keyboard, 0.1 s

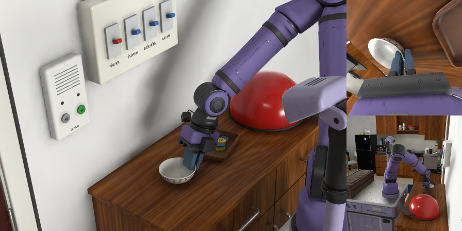R 7 908 1284, -31 93 -19, 79 37 50, 8. Camera 941, -2 51 86, 100 5 0

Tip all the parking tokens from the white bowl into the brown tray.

> z40
